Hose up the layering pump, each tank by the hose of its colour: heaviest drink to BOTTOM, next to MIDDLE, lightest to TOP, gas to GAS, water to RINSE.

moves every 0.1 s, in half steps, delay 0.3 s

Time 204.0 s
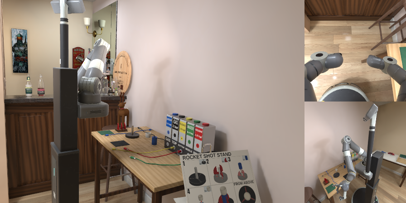C509 R335608733479578560589491544040t500467658i530624657m500530660r470622659e405472698

R502500500 B508501521
B504501511
R502498500
hold
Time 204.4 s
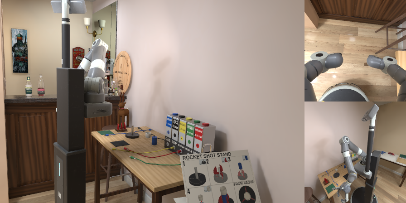C509 R329608731473577557585491552040t500467658i530624657m500530660r470622659e402472702

hold
hold
B500500500 E495500
E477501
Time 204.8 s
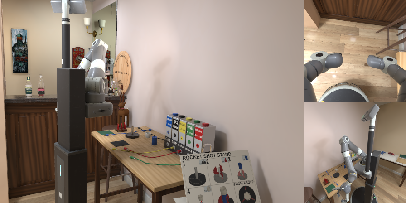C509 R328607730473577557584491553040t500467658i530624657m500530660r470622659e401472702

E448502
E414503
E385503
E365504
E357504
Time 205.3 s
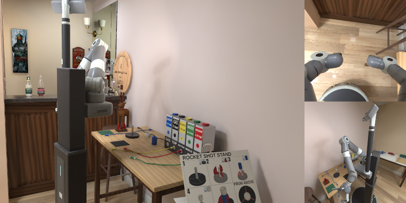C509 R328607730473577557584491553040t500467658i530624657m500530660r470622659e401472702

E360505
E376504
E403503
E438502
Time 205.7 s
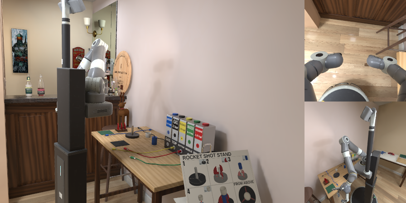C509 R328607730473577557584491553040t500467658i530624657m500530660r470622659e401472702

hold
hold
hold
hold
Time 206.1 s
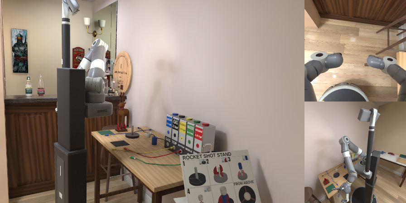C509 R328607730473577557584491553040t500467658i530624657m500530660r470622659e401472702

hold
hold
R524500511499506498500
R553502524495514496500
R583504537493524496500
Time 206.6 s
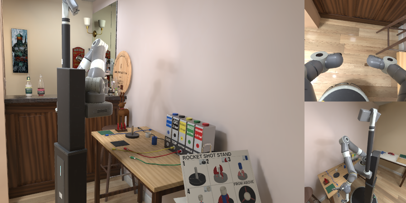C509 R328607730473577557584491553040t500467658i530624657m500530660r470622659e401472702

R603504545492530493500
R610504550490532493500e538480478
R612504550490532493500e539484480
R614506551488532492500e534488483
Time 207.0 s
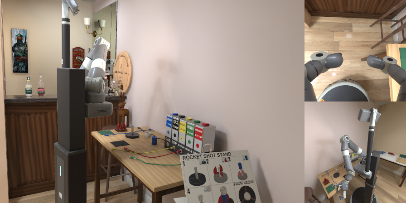C509 R345608738485581557592490539040t500467658i530624657m500530660r470622659e407468699

R614506551487532494500
R612506550489532495500
R612508550491532495500
R614508551490532497500
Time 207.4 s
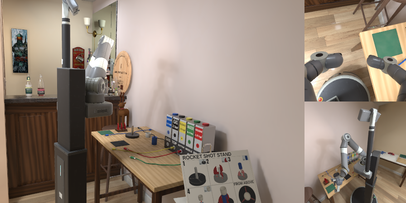C509 R371610749502586551598488516040t500467658i530624657m500530660r470622659e416465695

R614508551488532498500e536510505
R614508551490532499500e541516510
R614510551490532499500e542522513
R613512548490530499500e544528515
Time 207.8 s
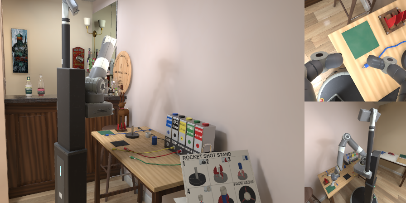C509 R393611759514589543599487496040t500467658i530624657m500530660r470622659e421465694

R613510548492530500500e548532514
R617512547494532500500e551536517
R617514547494532500500e553542518
R615516549496530501500
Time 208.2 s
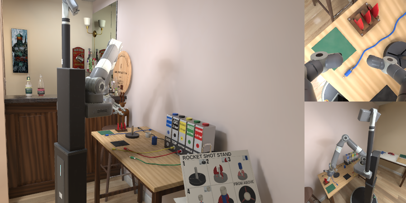C509 R418614771523592531595485473040t500467658i530624657m500530660r470622659e430470697

R613516548498530501500
R616518545498530501500
R617522543500530500500
R617528543504530499500
